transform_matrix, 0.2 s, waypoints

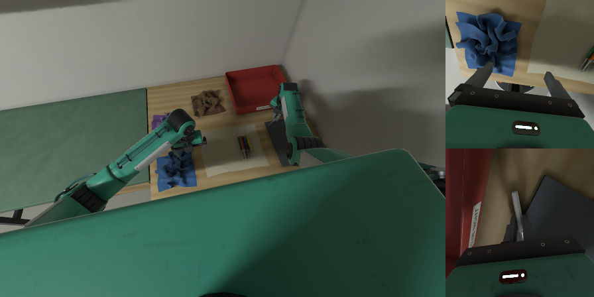R 657 -446 22, 0 0 -100, -83 -56 0, 12. L 478 45 150, -1 0 -100, 0 -100 0, 110. Base. Head -12 62. Camera 119 -15 832, 45 -10 -89, -21 -98 0
right matrix: 0.559 -0.829 -0.004 0.657 -0.829 -0.559 -0.001 -0.446 -0.001 0.004 -1.000 0.022; gripper: 0.012
left matrix: 1.000 0.000 -0.012 0.478 0.000 -1.000 0.003 0.045 -0.012 -0.003 -1.000 0.150; gripper: 0.110
base: 0.000 0.000 0.000
head: -0.215 1.089

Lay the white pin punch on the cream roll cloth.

right matrix: 0.559 -0.829 -0.001 0.656 -0.829 -0.559 -0.002 -0.445 0.001 0.002 -1.000 0.031; gripper: 0.010
